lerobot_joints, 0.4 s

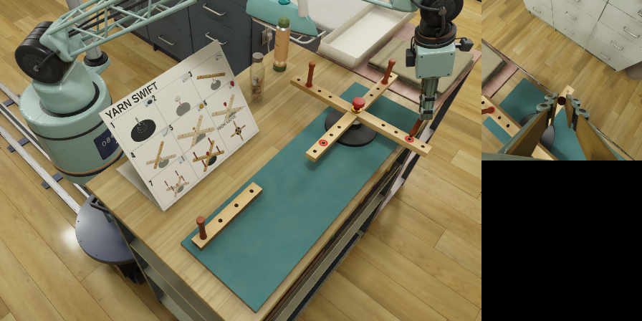R joints -14 57 46 0 61 3, 1126 277 231, 27 7 -96, 20 -98 -2, 19. Torso joints 254. Base. Camera 950 -652 995, -25 56 -79, 92 40 0
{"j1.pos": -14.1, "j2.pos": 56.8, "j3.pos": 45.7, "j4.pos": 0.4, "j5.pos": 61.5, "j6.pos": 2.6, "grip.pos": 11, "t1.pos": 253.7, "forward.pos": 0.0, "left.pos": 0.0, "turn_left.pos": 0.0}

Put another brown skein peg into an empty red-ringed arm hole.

{"j1.pos": -13.9, "j2.pos": 56.8, "j3.pos": 46.4, "j4.pos": 0.5, "j5.pos": 60.7, "j6.pos": 2.4, "grip.pos": 6, "t1.pos": 253.7, "forward.pos": -0.1, "left.pos": 0.0, "turn_left.pos": 0.0}
